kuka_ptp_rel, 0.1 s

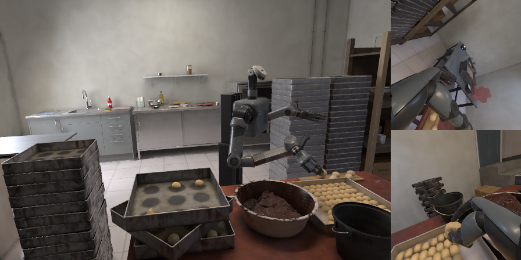R joints -5 23 -20 123 -39 -82 125, 536 -314 220, 79 0 -61, 7 -99 10, 23, tips 17 27 124, 25 65 124, 6 67 125, -13 41 66. L joints -42 35 43 144 -126 36 -66, 435 352 386, 87 -50 2, -47 -80 37, 96, tips 17 13 122, 29 -106 123, 6 -107 125, -18 -107 121. Torso joints 664. Base. Camera 658 -1586 722, -56 80 -23, 83 56 -4

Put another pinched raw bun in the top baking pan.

R: PTP_REL {A1 -0.95, A2 0.82, A3 3.12, A4 1.20, A5 2.17, A6 0.14, A7 -0.78}
R: GRIP(19.9)
L: PTP_REL {A1 -0.08, A2 -0.05, A3 -0.18, A4 -0.07, A5 -0.08, A6 -0.20, A7 -0.09}
SET_torso({t1 1.0})
